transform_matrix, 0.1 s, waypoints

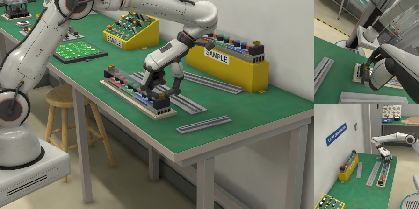R 484 -208 58, -2 7 -100, -86 50 5, 6, tips 24 47 154, 26 85 156, 9 64 89, -15 61 80, -31 59 72. Base. Camera -588 -1281 688, 64 66 -39, 71 -71 -3
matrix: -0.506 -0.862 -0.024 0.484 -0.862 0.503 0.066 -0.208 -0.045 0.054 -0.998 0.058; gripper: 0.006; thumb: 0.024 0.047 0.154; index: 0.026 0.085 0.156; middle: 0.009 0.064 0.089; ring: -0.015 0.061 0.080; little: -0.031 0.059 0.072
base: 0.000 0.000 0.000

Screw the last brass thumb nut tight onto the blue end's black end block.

matrix: -0.504 -0.863 -0.021 0.484 -0.862 0.503 0.060 -0.208 -0.041 0.048 -0.998 0.058; gripper: 0.000; thumb: 0.024 0.046 0.154; index: 0.028 0.085 0.156; middle: 0.009 0.063 0.090; ring: -0.014 0.061 0.080; little: -0.030 0.059 0.073
